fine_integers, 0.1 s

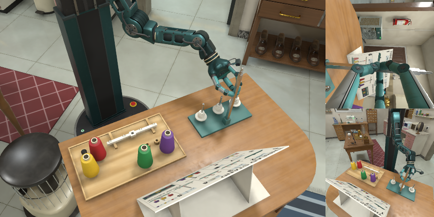R 658 225 192, 98 -19 -9, -1 -49 87, 4, tips 0 -5 151, 6 3 147, -17 10 152. Camera 1064 -415 950, -50 38 -77, 59 81 1
65779,22491,19163,16977,7924,13832,426,0,-510,15053,580,335,14733,-1689,975,15239

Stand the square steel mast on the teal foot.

65757,22519,19069,16978,7935,13842,2476,0,1965,13265,-1746,-1049,12651,1908,-1123,12350
